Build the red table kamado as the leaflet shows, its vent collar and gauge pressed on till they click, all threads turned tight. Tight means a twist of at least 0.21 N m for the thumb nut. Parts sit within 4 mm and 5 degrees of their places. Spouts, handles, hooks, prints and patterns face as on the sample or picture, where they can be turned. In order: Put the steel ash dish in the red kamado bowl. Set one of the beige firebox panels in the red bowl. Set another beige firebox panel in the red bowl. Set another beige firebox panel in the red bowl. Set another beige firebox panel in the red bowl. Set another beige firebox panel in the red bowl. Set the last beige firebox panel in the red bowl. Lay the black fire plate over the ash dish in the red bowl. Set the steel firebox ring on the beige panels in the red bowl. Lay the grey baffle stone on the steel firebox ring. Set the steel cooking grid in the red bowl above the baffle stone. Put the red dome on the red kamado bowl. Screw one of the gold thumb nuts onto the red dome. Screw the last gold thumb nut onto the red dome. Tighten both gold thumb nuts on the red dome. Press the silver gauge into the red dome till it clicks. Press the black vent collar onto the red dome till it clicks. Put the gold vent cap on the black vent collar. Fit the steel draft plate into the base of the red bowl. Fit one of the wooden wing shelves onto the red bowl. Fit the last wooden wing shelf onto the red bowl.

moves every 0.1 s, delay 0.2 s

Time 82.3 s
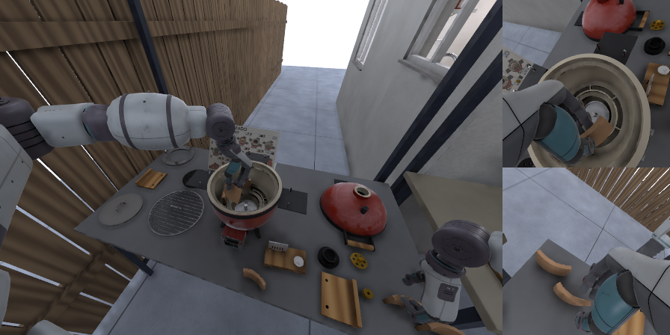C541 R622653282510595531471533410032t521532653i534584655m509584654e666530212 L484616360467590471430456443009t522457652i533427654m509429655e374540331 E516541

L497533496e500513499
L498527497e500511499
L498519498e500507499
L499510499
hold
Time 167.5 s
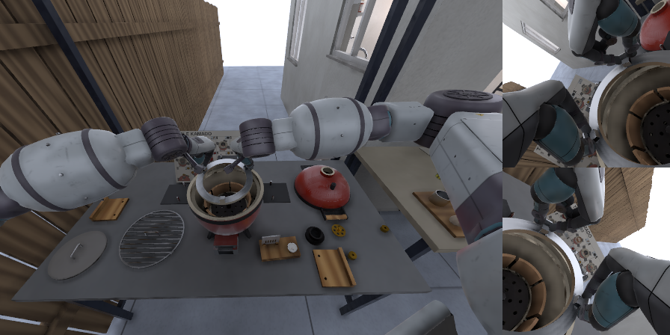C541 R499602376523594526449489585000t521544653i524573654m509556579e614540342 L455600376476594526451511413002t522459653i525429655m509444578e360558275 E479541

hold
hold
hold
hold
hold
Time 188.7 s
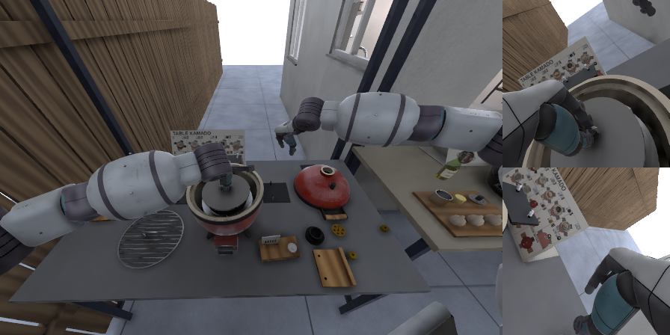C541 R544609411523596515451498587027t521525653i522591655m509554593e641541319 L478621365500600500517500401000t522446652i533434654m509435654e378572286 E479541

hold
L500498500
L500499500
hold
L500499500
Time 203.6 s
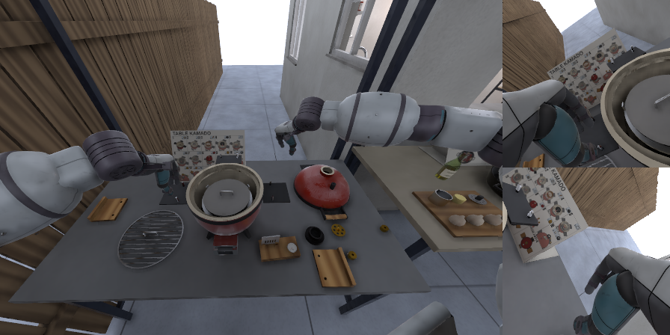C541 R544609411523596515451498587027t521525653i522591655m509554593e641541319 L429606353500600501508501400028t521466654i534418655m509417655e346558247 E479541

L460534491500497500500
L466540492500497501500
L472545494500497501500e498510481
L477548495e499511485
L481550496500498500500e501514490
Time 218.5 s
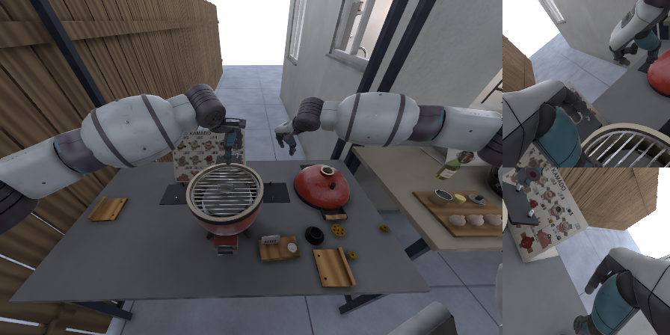C541 R544609411523596515451498587027t521525653i522591655m509554593e641541319 L485593388500600500474500404085t521495654i534389655m509389655e384553296 E479541

hold
L500500500
hold
hold
hold
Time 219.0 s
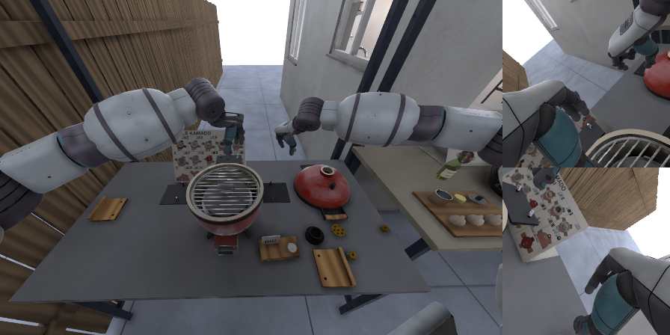C541 R544609411523596515451498587027t521525653i522591655m509554593e641541319 L486591391500600500468500405088t521496654i534388655m509388655e385552297 E479541

L500501499
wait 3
B501501497
B504503489
B508507477
L500501501 B512511464
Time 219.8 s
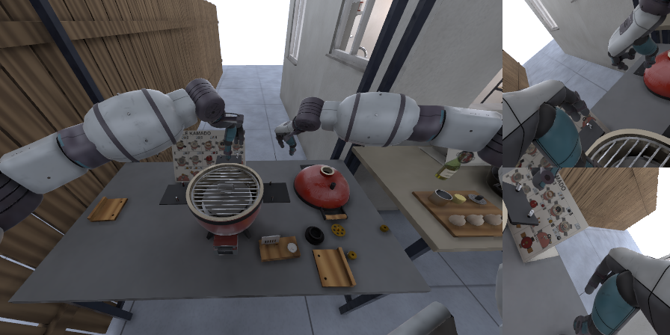C541 R544609411523596515451498587027t521525653i522591655m509554593e641541319 L486592391500600501469500405088t521496654i534388655m509388655e385553297 E479541

B517514453
B520517444
B523519436
B525520429
B527521425
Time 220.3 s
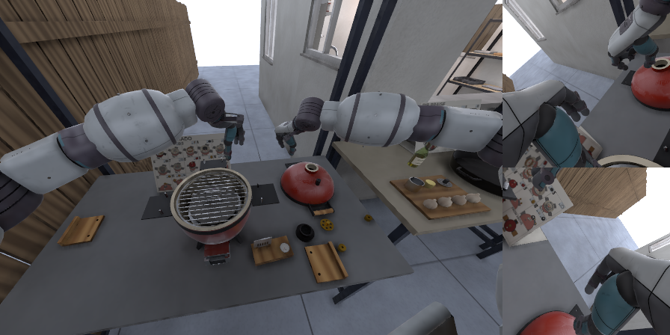C541 R544609411523596515451498587027t521525653i522591655m509554593e641541320 L486592391500600501469500405088t521496654i534388655m509388655e385553297 E479541

B528522423
B528522424
B527521426
L500500500 B525520430
B523518436
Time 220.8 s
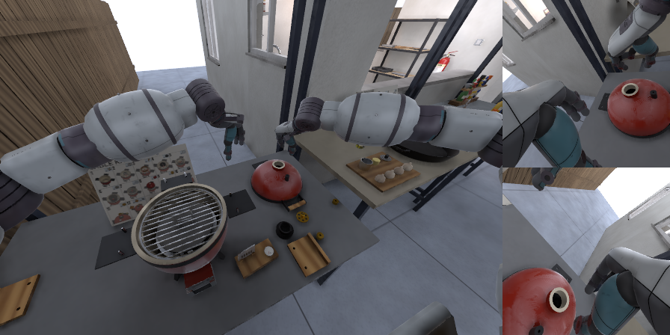C541 R544609411523596515451498587027t521525653i522591655m509554593e641541319 L486592391500600500469500405088t521496654i534388655m509388655e385553297 E479541

B520516444
B516513453
B512510464
B508507476
B504504488
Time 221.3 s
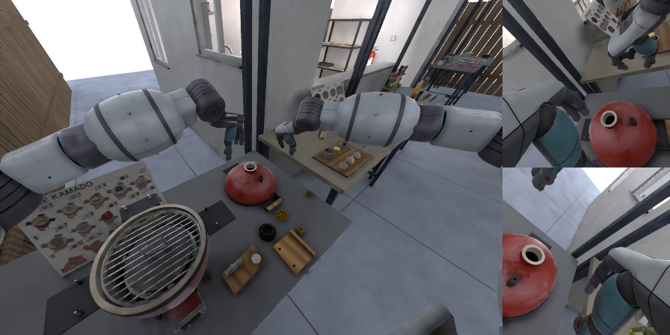C541 R544609411523596515451498587027t521525653i522591655m509554593e641541319 L486592391500600500469500405088t521496654i534388655m509388655e386553297 E479541

hold
hold
hold
hold
hold
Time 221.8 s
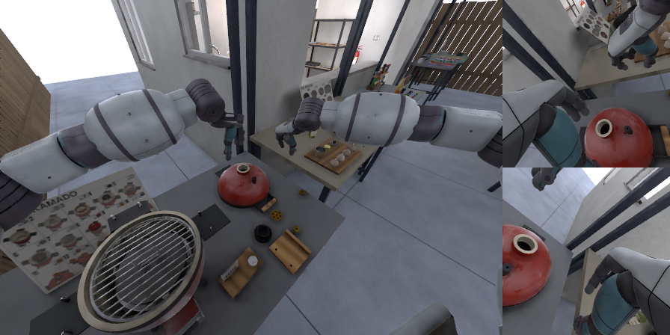C541 R544609411523596515451498587027t521525653i522591655m509554593e641541319 L486592391500600500469500405088t521496654i534388655m509388655e385553297 E479541

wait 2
E504500
E524500
E555500
E586500
E603500
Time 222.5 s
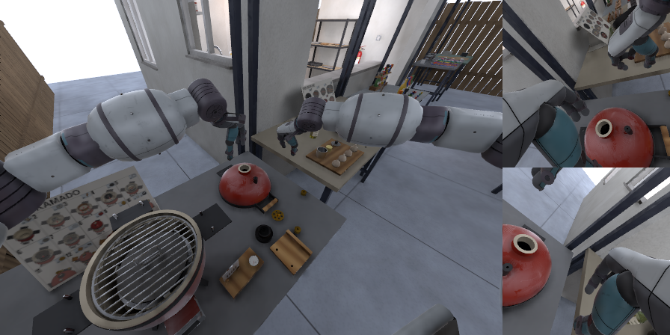C541 R548609410523596514454498589027t521525653i522591655m509554593e643541316 L490592391500600501466500406088t521496654i534388655m509388655e387553300 E480541

E601500
E577500
hold
hold
hold
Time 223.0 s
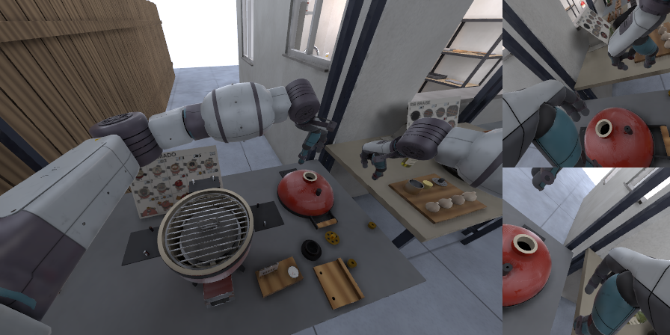C541 R625609368527596502499498600027t521525653i522591655m509554593e666541241 L565592378500600501427500432088t521496654i534388655m509388655e431553344 E508541

hold
hold
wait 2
R504507497500499501500 L503506503500502500500
R509515493500498502500 L507514507500505500500
R515526488500496504500 L512524512500509500500
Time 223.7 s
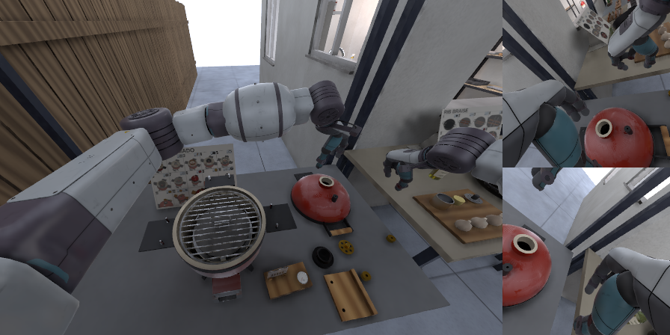C541 R634609359527596500506498600027t521525653i522591655m509554593e667541229 L575592373500600501422500437088t521496654i534388655m509388655e439553349 E512541

R519533485500495506500 L517530516500512500500
R523541482500494506500 L520536519500514500500
R524543481500493507500 L521539520500516500500e522517497
R525544480499494507500 L521541521500516499500e526517496
R525544480499494507500 L521540521500515499500
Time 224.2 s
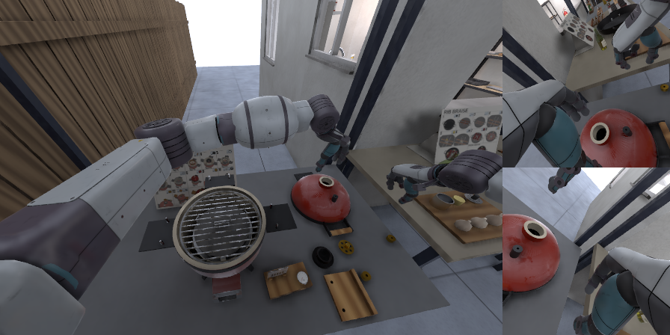C541 R642624353520598501499499600027t521525653i522591655m509554593e668544220 L582605380500600500412500452088t521496654i534388655m509388655e446560348 E512541

R524545481499493507500 L519537519500514499500
R524544481499493507500 L517533517500513500500
R523540482499494506500 L513524513501509500500
R520535484499495506500e500504500 L509515508501506500500
R514526488499496504500 L504507503
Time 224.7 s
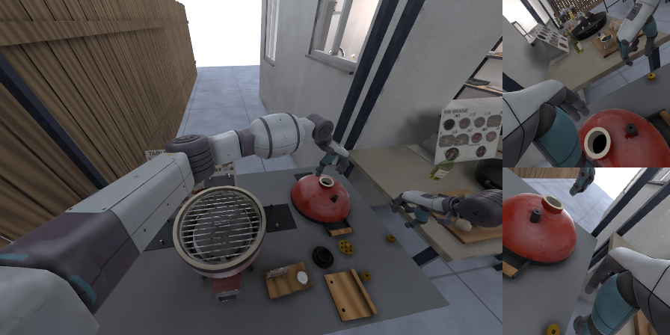C541 R654648342507600501486500599027t521525653i522591655m509554593e668548212 L593626391500600499402499478088t521496654i534388655m509388655e462570344 E512541

R509516493500498502500
R504508496500499501500
L499500500
hold
hold
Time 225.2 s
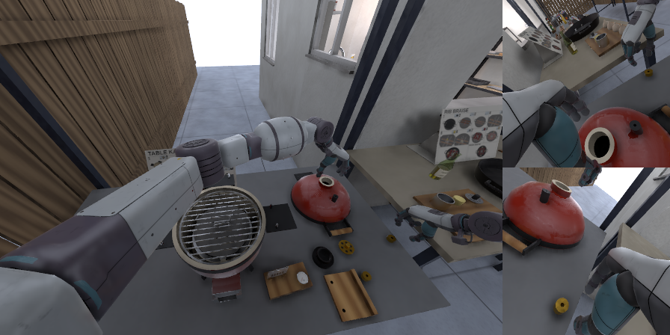C541 R661660336500600500480500598027t521525653i522591655m509554593e668550212 L595629392500600500401500483088t521496654i534388655m509388655e467571343 E512541

L500506500
L499512499
L500517499500501499500
R500500500 L500518499e502506498
L500518499500500500500e502505497
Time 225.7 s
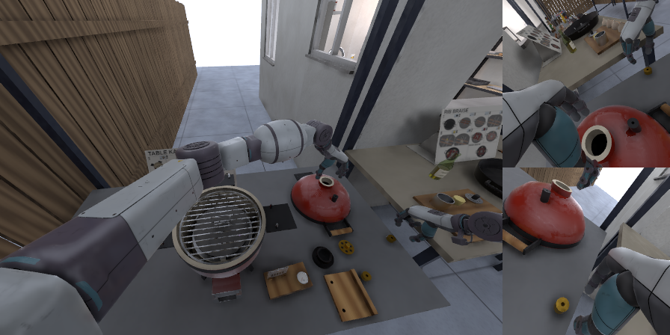C541 R661660336500600500480500598027t521525653i522591655m509554593e668550212 L595633392500600500401500484088t521496654i534388655m509388655e467573342 E512541

L500516500
L500515499
L500511500
L500505500
L500502500
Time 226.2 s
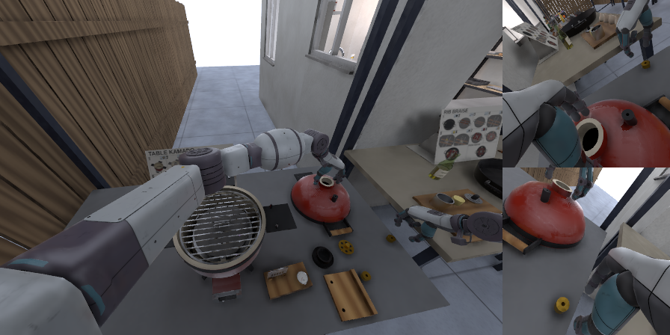C541 R661661336500600500480500598027t521525653i522591655m509554593e668550213 L595642392500600500401500484088t521496654i534388655m509388655e468577341 E512541

hold
Lt500498500i500501500m500503500
Lt500496500i500502500m500505500
hold
Lt500496500i500502500m500505500
Lt500497500i500502500m500505500
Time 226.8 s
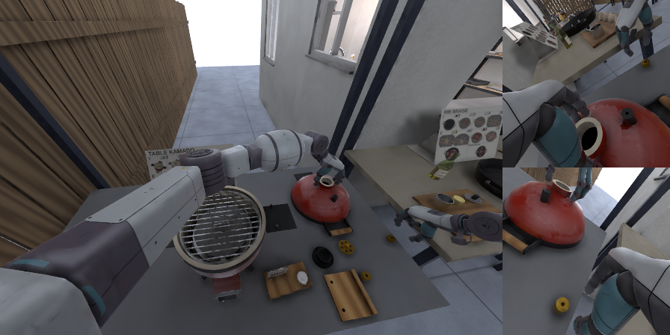C541 R661661336500600500480500598027t521525653i522591655m509554593e668550213 L595643392500600500401500484083t521494654i534389655m509392655e468578341 E512541

Lt500497500i500502500m500505500
Lt500497500i500503500m500505500
Lt500497500m500505500
Lt500497500i500503500m500505500
Lt500497500i500503500m500506500
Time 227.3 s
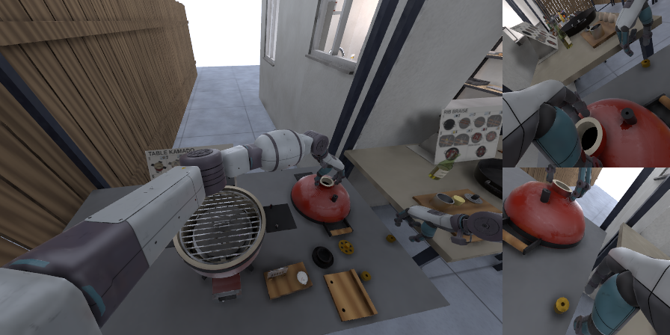C541 R661661336500600500480500598027t521525653i522591655m509554593e668550213 L595643392500600500401500484073t521490654i533393655m509399655e468578341 E512541

Lt500496500m500500499
Lt500496500i500503500
Lt500496500i500504500
Lt500501500
Li500504499
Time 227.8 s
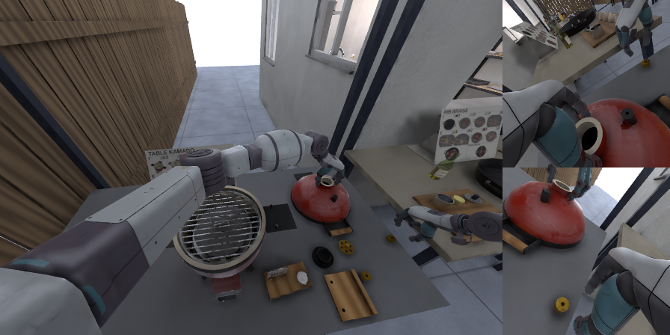C541 R661661336500600500480500598027t521525653i522591655m509554593e668550213 L595643392500600500401500484066t521485654i533397655m509400654e468578341 E512541

Li500505499
Lt500499500i500500499
L500500500t501481498i499508500m500508499
Lt503461492i499517498m499517496
Lt505449485i498525495m499524493
Li498525495
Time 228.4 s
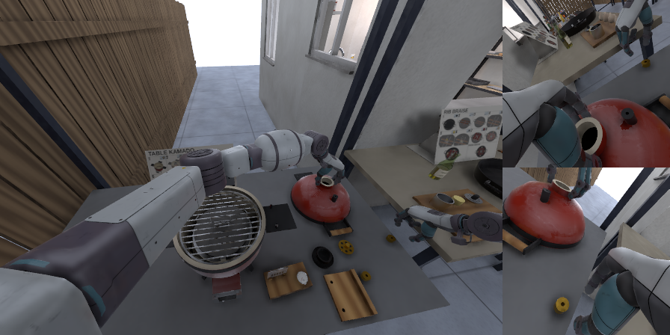C541 R661661336500600500480500598027t521525653i522591655m509554593e668550213 L595643392500600500401500484062t521484653i533401654m509401654e468578341 E512541

Lt505449484i498528494m500526493
hold
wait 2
L500492499
L500484499
L499474499
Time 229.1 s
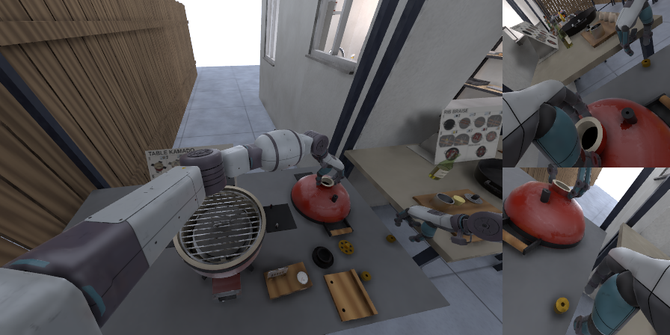C541 R661661336500600500480500598027t521525653i522591655m509554593e668550212 L595643392500600500401500484059t521481653i535402654m509403654e468578341 E512541

L496463499
R498497497500500500500 L488453498e483477509
L480443496e475476510
L473443496e470478509
L471444497e468477508
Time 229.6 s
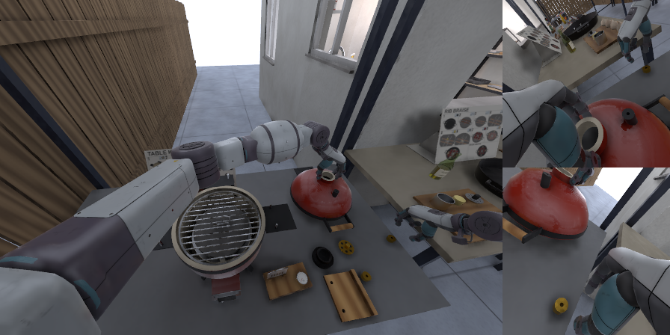C541 R661661336500600500480500598027t521525653i522591655m509554593e668549212 L591631392500600501401500484059t521482654i535402655m509403655e463573342 E512541

L470448496e468477507
L470447496e469477506
L470446496499501500500e471476504
L469445495e472476503
L469446495e472477501
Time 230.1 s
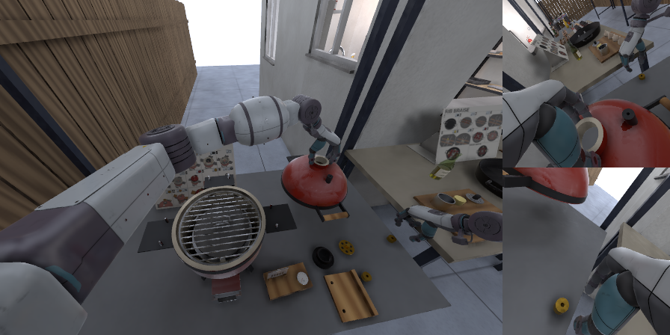C542 R661661335500600500480500598027t521525653i522591655m509554593e668549211 L576606390500600501401500484059t521482654i535402655m509403655e446563346 E512541

L468448494e472477500
L467450491e469478499
L464452488e467480497
L461458483e464483495
L459460480e462484493
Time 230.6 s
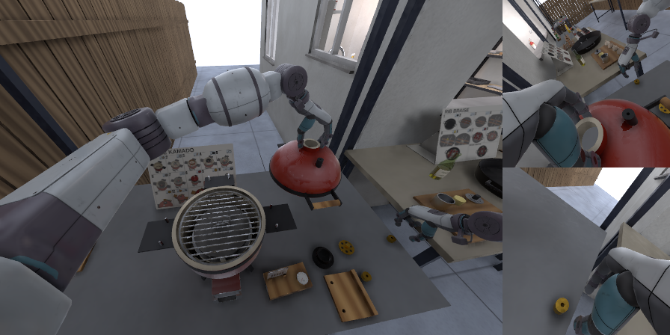C542 R661661335500600500480500598027t521525653i522591655m509554593e668549212 L559584387500600501401500485059t521482654i535402655m509403655e430552347 E512541

L458468475e459488490
L458473473e457491488
L458479470e456494485
R500500498 L457485467e456496483
L458488466e457497481
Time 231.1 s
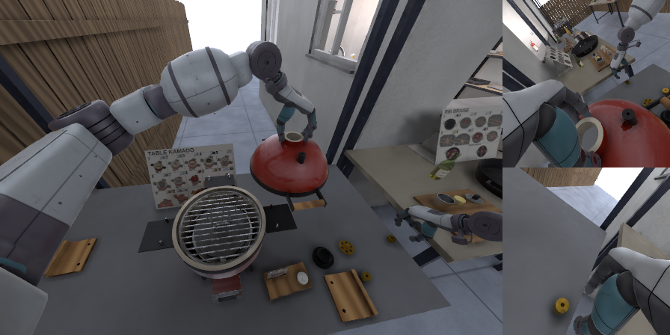C541 R661661335500600500480500598027t521525653i522591655m509554593e668549212 L537570376501600501401501485059t521482654i535403654m509403655e409547343 E512541

L459490465e457498479
L459491465499501500500e458497477
L459491465e459497475
L459492465e458497472
L460491465e459496470
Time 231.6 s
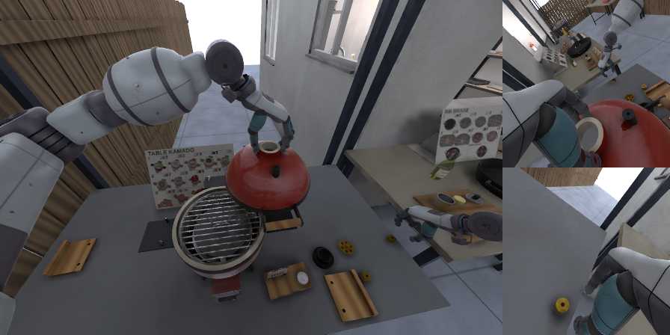C541 R661661335500600500480500598027t521525653i522591655m509554593e668550212 L514569359500600501401501486059t521482654i535403655m509403655e385547332 E512541

L459491465e461495468
L459492466e460494465
L459492466e460492461
L460492466e462494459
L464494469e465493459
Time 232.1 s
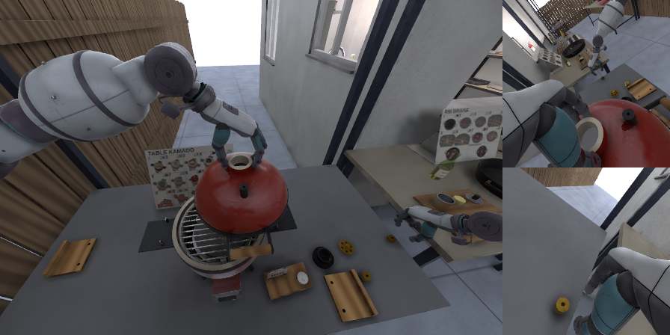C541 R661661335500600500480500598027t521525653i522591655m509554593e668550212 L492569341500600501401501486059t521482654i535403655m509403655e362546315 E512541

L470499473e472493463
L482503484e483496476
L494505495e492501490
L500503501e499503499
hold
